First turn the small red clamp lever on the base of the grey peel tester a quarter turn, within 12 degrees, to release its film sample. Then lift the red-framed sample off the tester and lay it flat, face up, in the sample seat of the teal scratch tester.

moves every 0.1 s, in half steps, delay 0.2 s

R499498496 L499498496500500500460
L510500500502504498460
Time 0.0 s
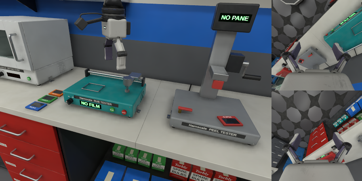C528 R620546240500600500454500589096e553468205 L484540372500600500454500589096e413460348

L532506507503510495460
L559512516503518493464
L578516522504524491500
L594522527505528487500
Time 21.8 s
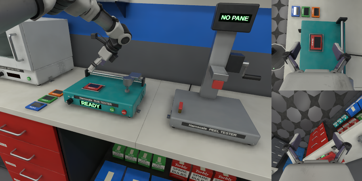C528 R620546240500600500454500589096e553468205 L453566437439577520530500595096e445491366

hold
hold
hold
hold
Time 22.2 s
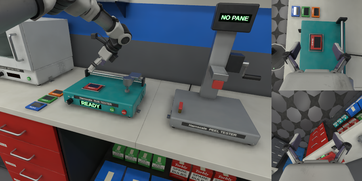C528 R620546240500600500454500589096e553468205 L453566437439577520530500595096e445491366

done
